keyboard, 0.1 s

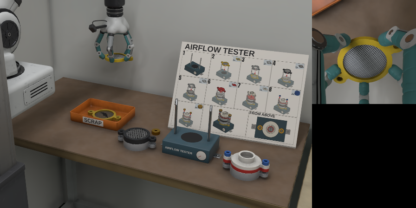R -138 509 1589, 0 100 1, 21 -1 98, 79, tips 0 -44 146, 43 -14 146, 29 40 146, -29 40 146, -44 -15 146. Camera 690, 1 40 91, 100 -2 0

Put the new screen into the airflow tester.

> d12 r6 s18 e1 x15
